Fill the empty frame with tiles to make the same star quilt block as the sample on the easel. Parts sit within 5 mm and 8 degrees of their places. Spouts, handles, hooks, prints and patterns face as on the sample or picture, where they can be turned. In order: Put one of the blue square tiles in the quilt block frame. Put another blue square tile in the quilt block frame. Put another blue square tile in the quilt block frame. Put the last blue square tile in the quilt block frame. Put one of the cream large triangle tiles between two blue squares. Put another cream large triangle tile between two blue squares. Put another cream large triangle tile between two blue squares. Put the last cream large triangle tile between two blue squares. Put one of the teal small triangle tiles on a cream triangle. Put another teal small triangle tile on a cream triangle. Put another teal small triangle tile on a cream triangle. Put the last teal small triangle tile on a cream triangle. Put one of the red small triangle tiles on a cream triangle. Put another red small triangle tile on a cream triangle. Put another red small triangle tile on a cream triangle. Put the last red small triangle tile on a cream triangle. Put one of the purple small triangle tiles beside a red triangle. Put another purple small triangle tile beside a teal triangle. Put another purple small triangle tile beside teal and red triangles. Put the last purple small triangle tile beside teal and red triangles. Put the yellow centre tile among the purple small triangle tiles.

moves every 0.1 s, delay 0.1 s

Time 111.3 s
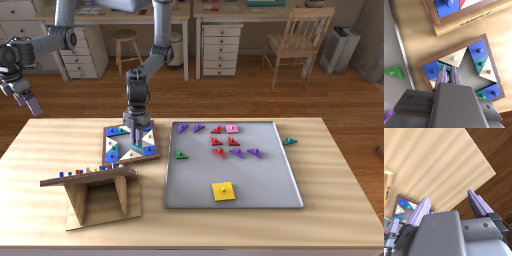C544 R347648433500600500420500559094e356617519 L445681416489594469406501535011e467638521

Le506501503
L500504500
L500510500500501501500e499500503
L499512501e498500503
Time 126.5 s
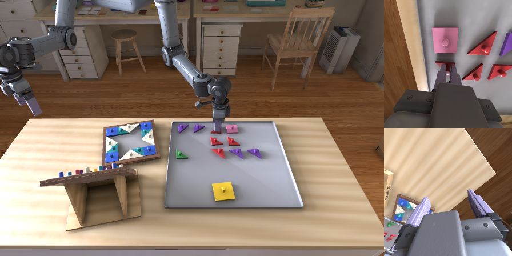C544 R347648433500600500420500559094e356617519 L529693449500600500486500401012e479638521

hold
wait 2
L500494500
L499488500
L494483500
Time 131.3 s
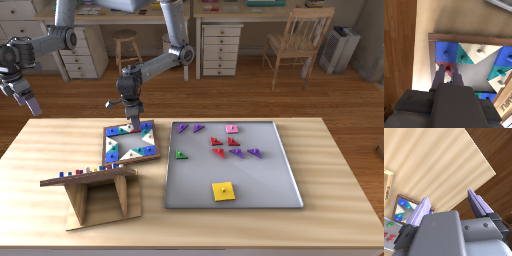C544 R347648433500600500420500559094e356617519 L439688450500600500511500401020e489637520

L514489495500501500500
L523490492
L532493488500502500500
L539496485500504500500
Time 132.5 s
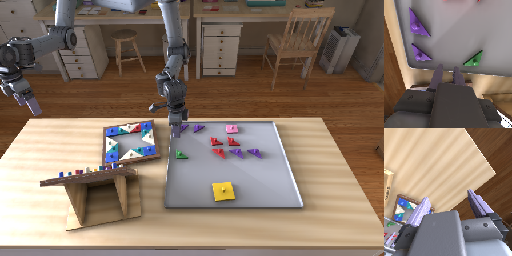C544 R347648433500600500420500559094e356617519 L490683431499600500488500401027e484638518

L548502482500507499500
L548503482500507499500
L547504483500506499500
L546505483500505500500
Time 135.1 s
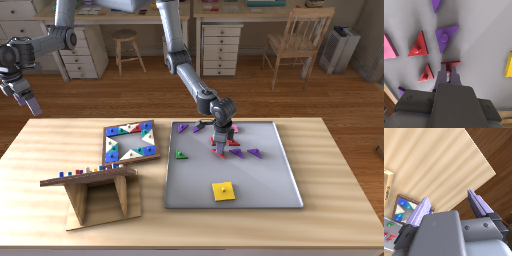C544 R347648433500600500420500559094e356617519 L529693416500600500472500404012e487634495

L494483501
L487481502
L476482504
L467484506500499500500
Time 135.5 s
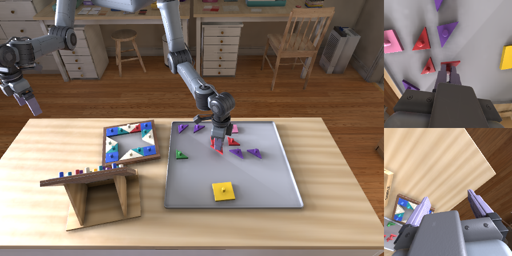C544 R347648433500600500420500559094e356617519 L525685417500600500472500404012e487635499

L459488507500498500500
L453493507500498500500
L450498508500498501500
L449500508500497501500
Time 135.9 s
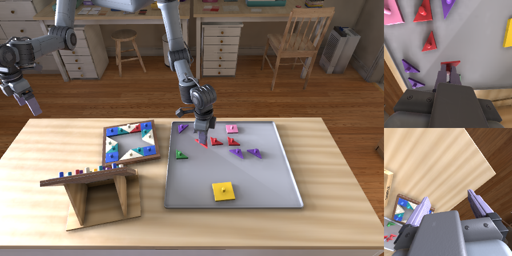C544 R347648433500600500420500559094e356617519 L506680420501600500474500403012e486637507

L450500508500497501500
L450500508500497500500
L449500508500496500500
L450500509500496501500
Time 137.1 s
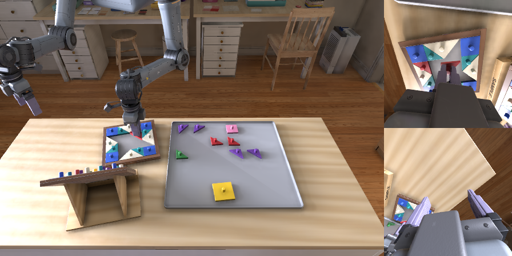C544 R347648433500600500420500559094e356617519 L438681432500600500491500400012e481637506

L456503507500499500500
L463502506500499501500
L473502505500499501500
L482502503500499500500
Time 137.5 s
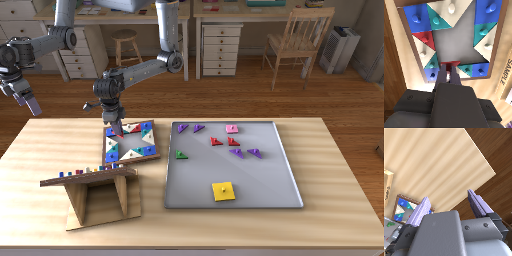C544 R347648433500600500420500559094e356617519 L419682436500600500493500400012e474637502

L491500501
hold
hold
hold
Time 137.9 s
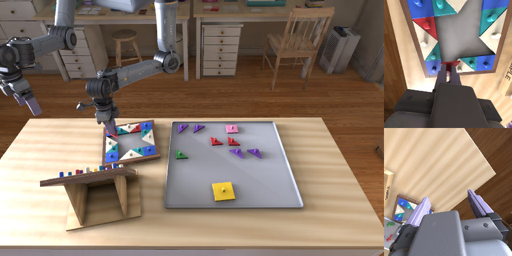C544 R347648433500600500420500559094e356617519 L416682436500600500494500400012e473636501

hold
L500507500
L500513500
L500514500
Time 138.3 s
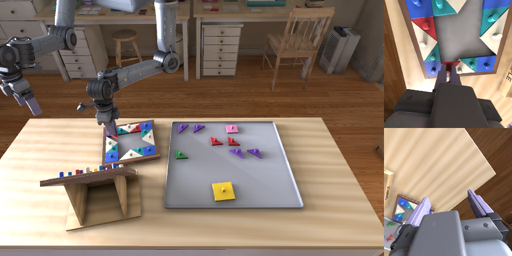C544 R347648433500600500420500559094e356617519 L416686436500600500494500400012e472637503

L500513500
L499510501
L498506501
L497503501
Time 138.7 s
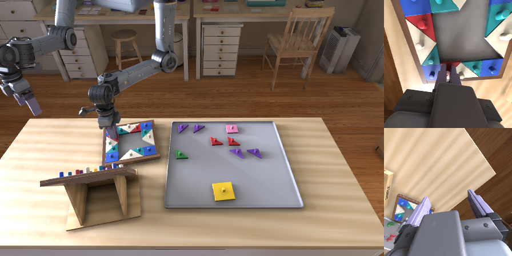C544 R347648433500600500420500559094e356617519 L416690436500600500494500400012e470637505

L497502500500500500510
L498501500500500500508
hold
hold
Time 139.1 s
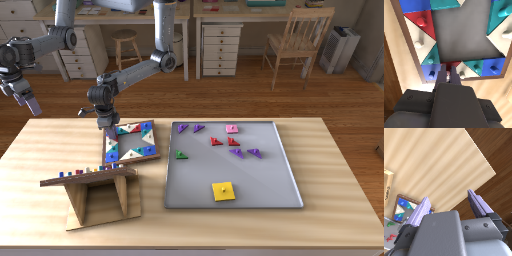C544 R347648433500600500420500559094e356617519 L415690436500600500494500400021e469637504

hold
hold
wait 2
L500497500
L501493500
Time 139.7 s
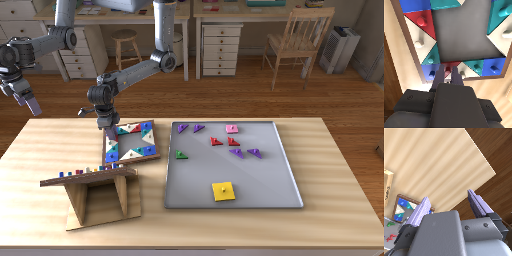C544 R347648433500600500420500559094e356617519 L415690436500600500494500400020e469637504

L503490500
L506489500500500500507
L515489500500501500500
L525490499500502500500
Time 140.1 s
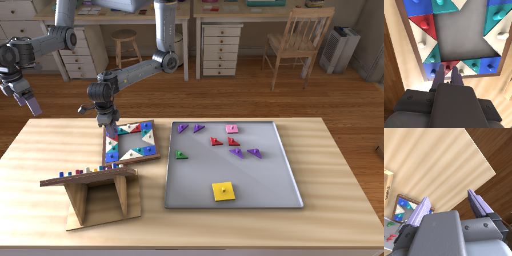C544 R347648433500600500420500559094e356617519 L417686436500600500493500400020e473637504

L536493498500503500500
L544496499501503500500
L548499499500504500500
L551500498500505500500
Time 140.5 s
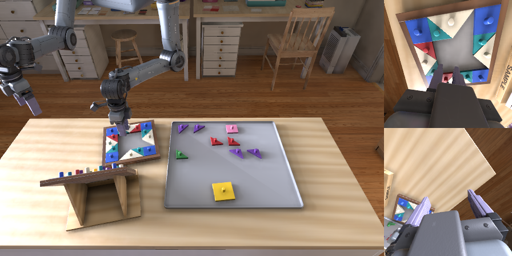C544 R347648433500600500420500559094e356617519 L434683436500600500489500401027e482638510

L552500498500506500500
L551500498500507499500
L551501498500507499500
L551500498500508500500
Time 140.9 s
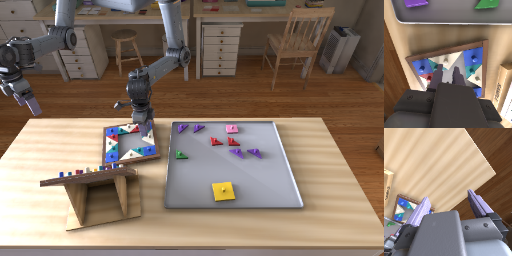C544 R347648433500600500420500559094e356617519 L457683434500600500479500402027e486638518

L551500498500508500500
L552500498500508499500
L551500498500508499500
L551501498500508499500
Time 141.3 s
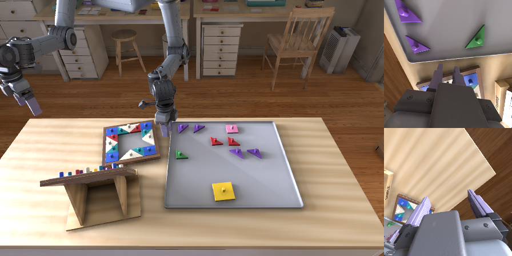C544 R347648433500600500420500559094e356617519 L480683434500600500467500406027e484638521

L551502498500507500500
L552504498500506500500
L551505498500506499500
L550505498500505499500
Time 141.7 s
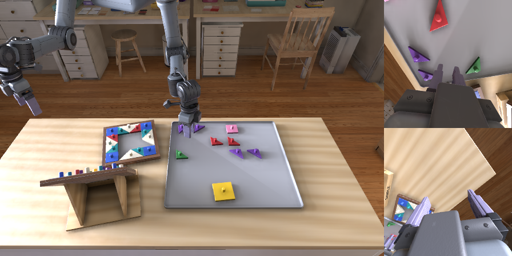C544 R347648433500600500420500559094e356617519 L503684432499600500457500410027e482638518

L545505498500504499500
L538505498500503499500
L528504499500502500500
L518502499500502500500
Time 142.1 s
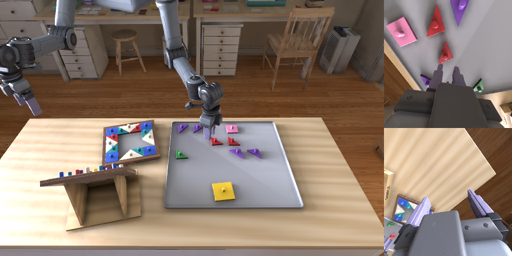C544 R347648433500600500420500559094e356617519 L522687432500600500452500412027e483638511

L509501500
hold
hold
hold
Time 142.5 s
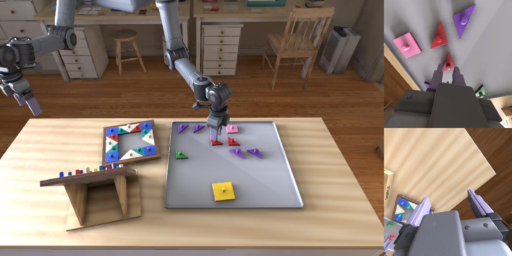C544 R347648433500600500420500559094e356617519 L525687432500600500451500413027e484637510

L500505499
L499511499
L499513500
L499512500500500500473
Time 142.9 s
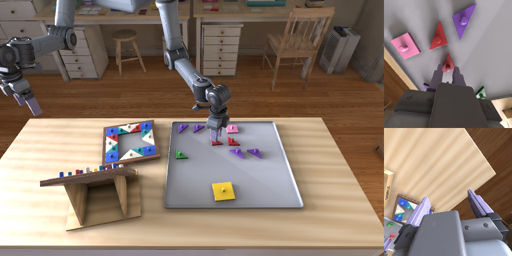C544 R347648433500600500420500559094e356617519 L525691431500600500451500413027e483637510

L500507500
L500503500
hold
hold
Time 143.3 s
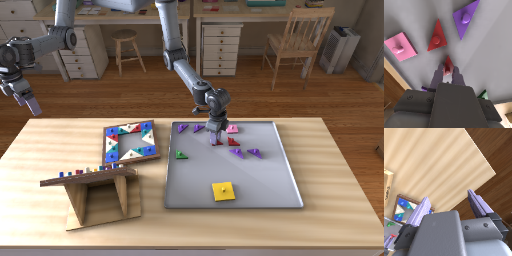C544 R347648433500600500420500559094e356617519 L525693431500600500451500413012e482637509

hold
hold
hold
L500494501
L499488500
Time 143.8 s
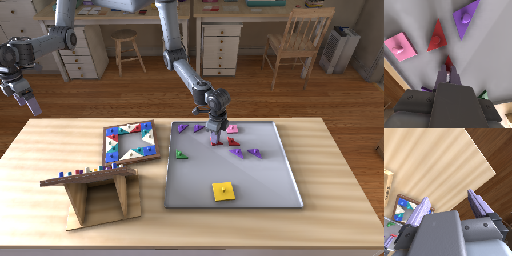C544 R347648433500600500420500559094e356617519 L525691432500600500451500413012e482638510

L493483499
L484481499500499500500
L473481499
L464483498500499500500
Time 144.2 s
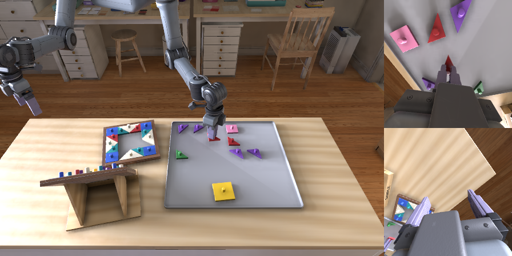C544 R347648433500600500420500559094e356617519 L516683431501600500452500412012e484638513

L455488496500498500500
L448493496500498501500
L446498497500498501500
L446500497500497501500
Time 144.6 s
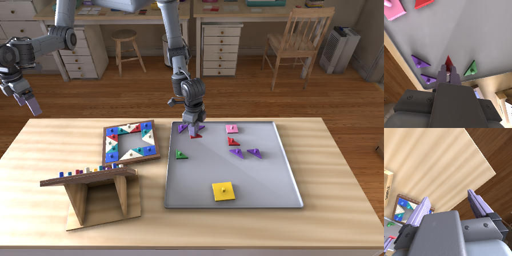C544 R347648433500600500420500559094e356617519 L496680430500600500454500411012e484638517

L446501496500497500500
L446502496500497500500
L446503496500497501500
L447503496500498501500
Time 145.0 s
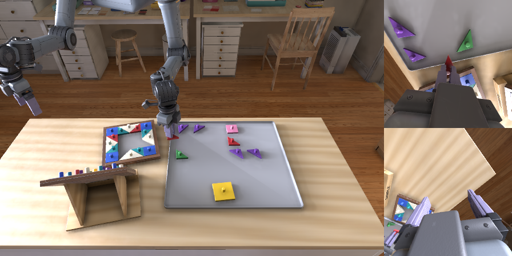C544 R347648433500600500420500559094e356617519 L472681429500600500459500409012e484638515

L452503496500498501500
L459502497
L469502498500499500500
L480502499500499500500
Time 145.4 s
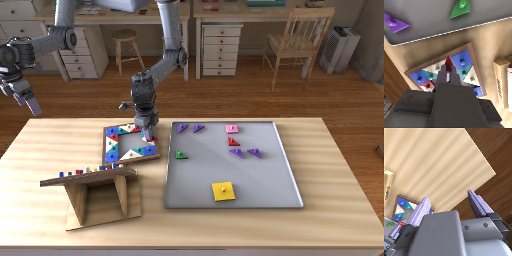C544 R347648433500600500420500559094e356617519 L453683427501600500461501408012e482638510

L490500499
hold
hold
hold
hold
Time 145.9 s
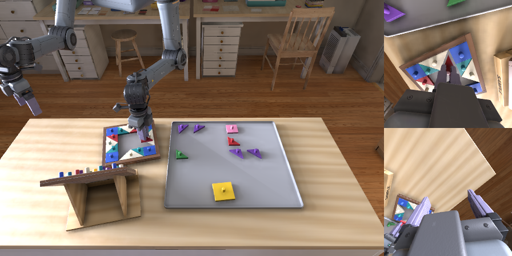C544 R347648433500600500420500559094e356617519 L451682427500600500461500408012e481638510

L500506500
L500513500
L500514500
L500512500
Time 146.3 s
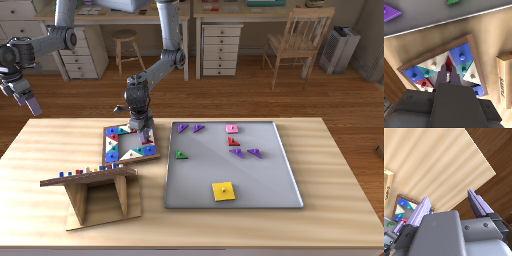C544 R347648433500600500420500559094e356617519 L451687427500600500461500408012e479638511

L502510499
L503507499
L503504499
L503502499500500500510
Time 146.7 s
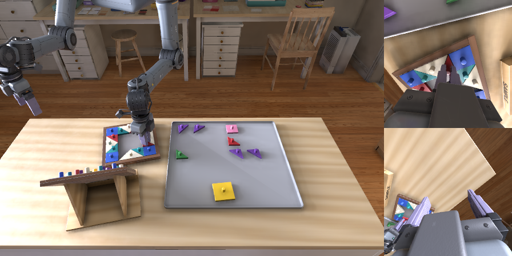C544 R347648433500600500420500559094e356617519 L452690427500600500461500408012e477638511

L502501500500500500508
L501500500
hold
hold
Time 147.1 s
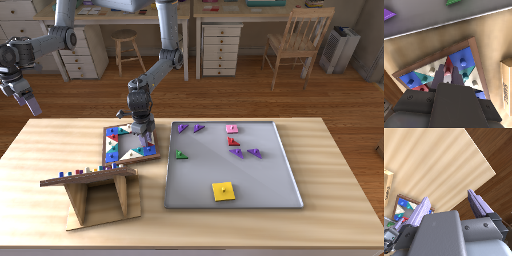C544 R347648433500600500420500559094e356617519 L453690427500600500461500408020e477638511

hold
hold
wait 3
L500497500
L501493500
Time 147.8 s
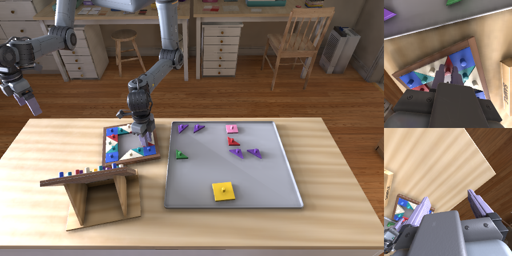C544 R347648433500600500420500559094e356617519 L452690427500600500461500408020e478638511

L503490500
L507489501500500500507
L516489501
L526490501500499500500
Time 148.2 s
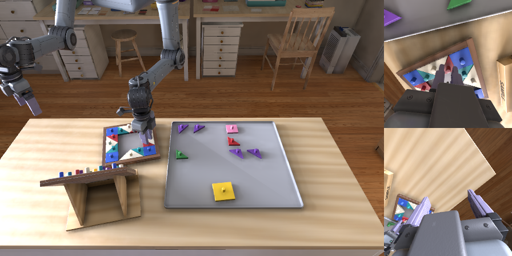C544 R347648433500600500420500559094e356617519 L455686427500600500461500408020e481638512

L537493501
L546497503500499500500
L551499503500498500500
L553500503
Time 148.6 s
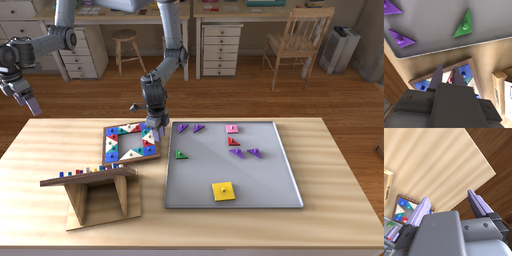C544 R347648433500600500420500559094e356617519 L473683428500600500463500407027e483638515

L553499503500498499500
L553500503500497499500
L553500503500497500500
L553501502500497500500
